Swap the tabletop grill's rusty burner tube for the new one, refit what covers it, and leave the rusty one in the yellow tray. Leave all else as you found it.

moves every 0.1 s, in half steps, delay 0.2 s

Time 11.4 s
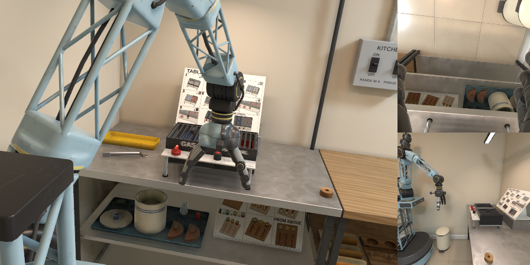C519 R522616486500600499400500509152t500408676i530590678m500590678r470590678e484479401

hold
R490500500t500503500i500497500m500497500r500497500
R477498501t500507500i500493500m500493500r500493500
R451496505t500510500i500490500m500490500r500490500
R424494508t500510499i500490499m500490499r500490499
R401494509t500509499i500490499m500490499r500490499
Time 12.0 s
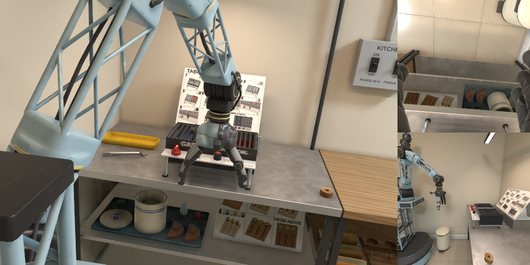C519 R516615487500600499400500509141t500416676i530581679m500581679r470581679e482478400

R391492510t500508500i500490500m500490500r500490500
R389494509t500507500i500490500m500490500r500490500
R390492511501500503500t500507500i500489500m500489500r500489500
R390494511t500507500i500489500m500489500r500489500
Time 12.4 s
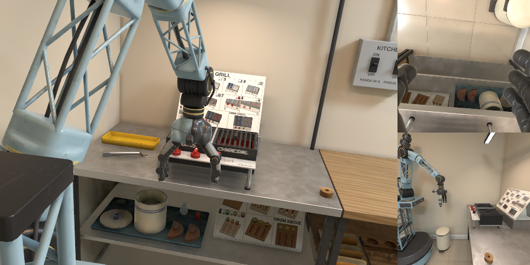C519 R495614488500600499400500509120t500425676i530568678m500568678r470568678e472475400

R391492510t500507499i500489500m500489500r500489500
R389494509t500508499i500489500m500489500r500489500
R390492511t500509500i500488500m500488500r500488500
R390492511t500509500i500488500m500488500r500488500
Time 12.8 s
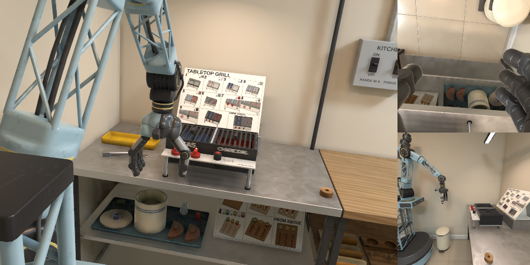C519 R473613491500600500400500510098t500434676i530555678m500555678r470555678e464473399

R391494510501502503500t500510500i500488500m500488500r500488500
R391494510t500510500i500488500m500488500r500488500
R391494510t500510500i500488500m500488500r500488500
R391492510t500510500i500488500m500488500r500488500
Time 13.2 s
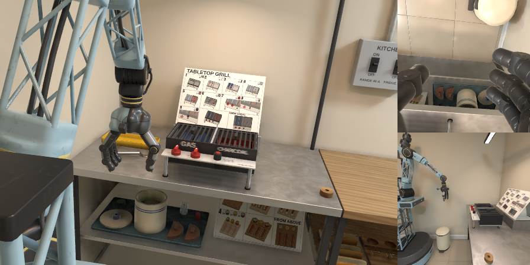C519 R453611492499600500401499511076t500443676i530542678m500542678r470542678e458472400

R391492510t500511500i500488500m500488500r500488500
R390492511t500512500i500488500m500488500r500488500
R388494510t500512500i500489500m500489500r500489500
R392494508t500512500i500494500m500494500r500494500
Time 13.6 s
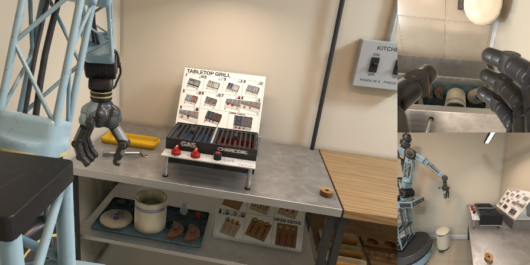C519 R429610495499600500401499510046t500456676i530526678m500526678r470526678e453473403

R397494509501500503500t500512500i500495500m500495500r500495500
R414494509t500512500i500496500m500496500r500496500
R439496507t500512500i500496500m500496500r500496500
R469498503t500505500i500499500m500499500r500499500
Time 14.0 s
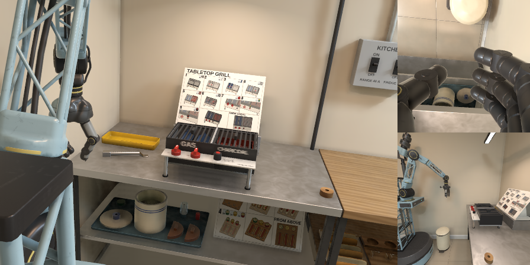C519 R411609496499600500401499511029t500468676i530521678m500521678r470521678e448474408

R488500499t500507498i500495499m500495499r500495499
Rt500502500i500499500m500499500r500499500
Rt500505500
Rt500501500
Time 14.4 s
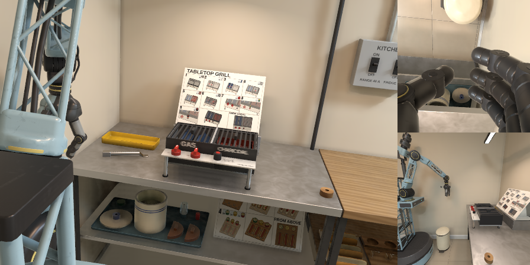C519 R407609497499600500401499511017t500476675i530517678m500517678r470517678e447474409

Rt500508498i500496499m500496499r500496499
Rt500502500i500501500m500501500r500501500 B500500496
Rt500505498i500498499m500498499r500498499 B500500490
Rt500499501i500502500m500502500r500502500 B500500482
B500500474
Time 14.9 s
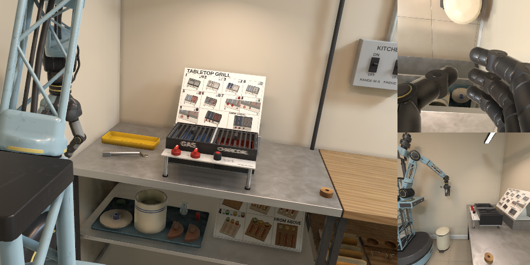C519 R408609497498600500401498512012t500481675i530516678m500516678r470516678e448474409

R502500501i500502501m500502501r500502501 B500500467
R504500501500502500500 B500500460
B500500453
B500500447
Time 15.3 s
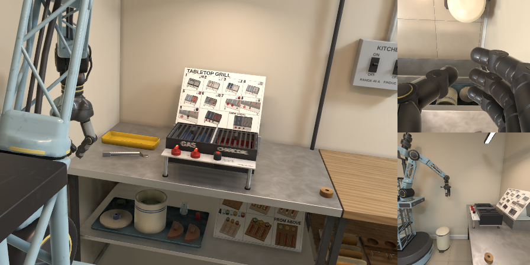C519 R422609499499600500402499520015t500480676i530518678m500518678r470518678e453474408

B500500442
B500500436
B500500431
B500500426
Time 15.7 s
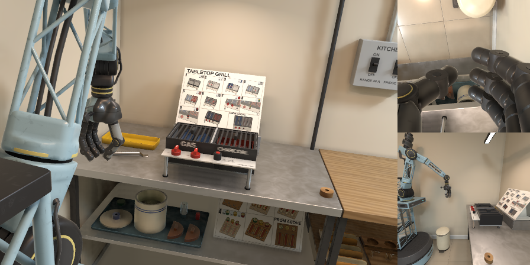C519 R446609500499600500407499536015t500480676i530518678m500518678r470518678e462474405

B500500423
B500500420
R503500499 B500500417
B500500415
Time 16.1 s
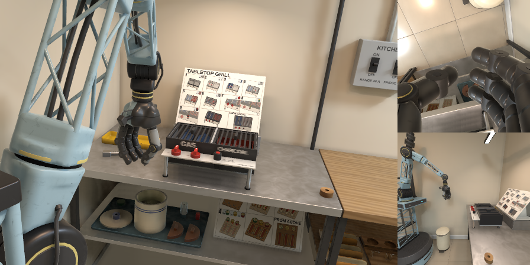C519 R477609495499600501416498555015t500480676i530518678m500518678r470518678e474474399

B500500414
B500500413
B500500413
B500500414
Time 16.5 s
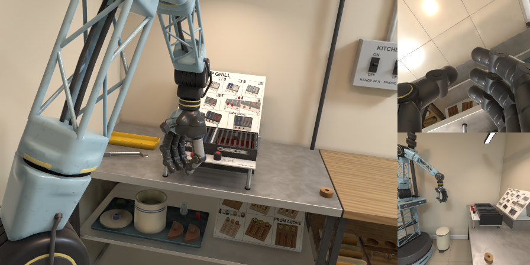C519 R507609484499600501430498571015t500480676i530518678m500518678r470518678e485474389

B500500415
B500500417
B500500420
B500500424
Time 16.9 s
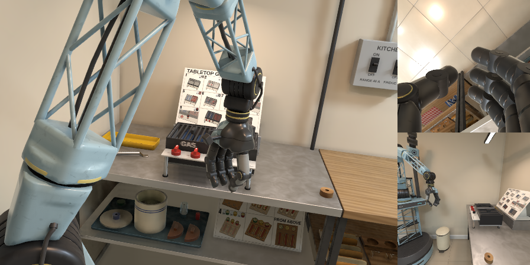C519 R541609461499600501451498587015t500480676i530518678m500518678r470518678e493474377

B500500427
B500500431
B500500436
R499498502 B500500442
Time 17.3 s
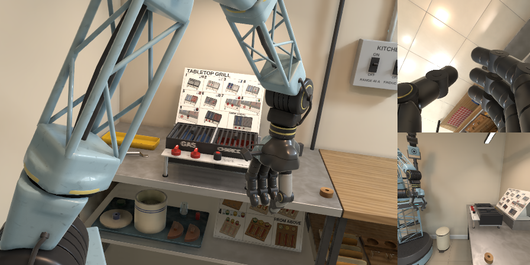C519 R559609440499600501468498595015t500480676i530518678m500518678r470518678e498474365

B500500448
B500500454
B500500461
R499500502 B500500468
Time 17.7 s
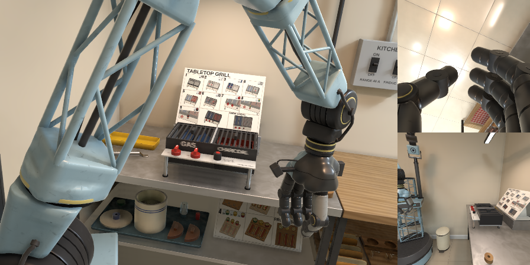C519 R573608418500600502484498599015t500480676i530518678m500518678r470518678e499474356

Re505502493 B500500475
B500500482
R500500500 B500500490
R498500503 B501500498
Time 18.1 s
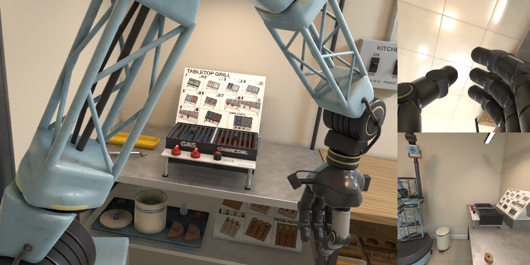C519 R578609408500600502492498600015t500480676i530518678m500518678r470518678e500475351

B505500506
B511500513
B518500521
B525501529
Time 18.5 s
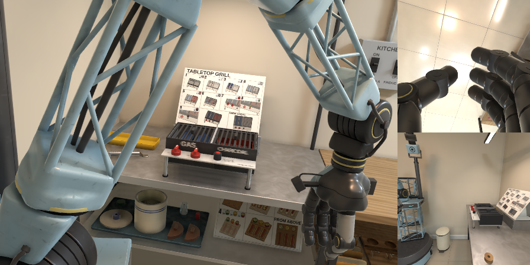C519 R579608409500600502491498600015t500480676i530518678m500518678r470518678e502475352

R499500502500498500500 B532501537
B538501543
B543502549
B548503556
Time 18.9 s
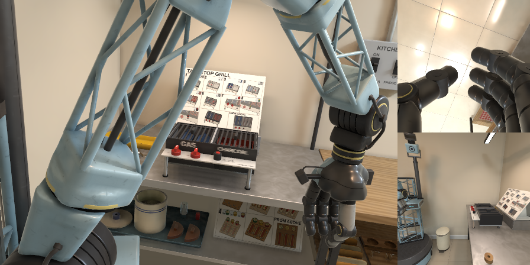C519 R583609422500600502483498598015t500480676i530518678m500518678r470518678e513474359

B554503561
R501500503 B559503565
B563504571
B566505576
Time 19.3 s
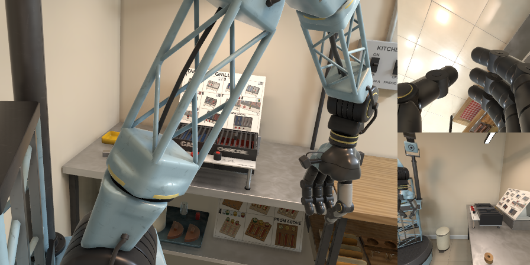C519 R590608451500600502465498594015t500480676i530518678m500518678r470518678e531475375

B569505579
B572505580
B574506583
B575506585
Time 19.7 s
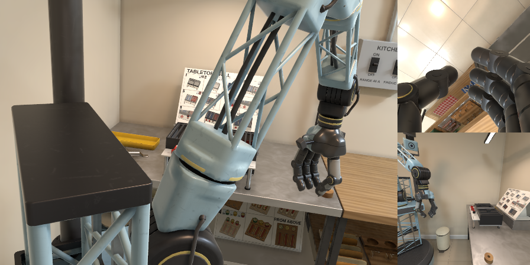C519 R591608487499600501445498584015t500480676i530518678m500518678r470518678e550475400

B576506585
B576506584
B575506585
R497500501 B574506584
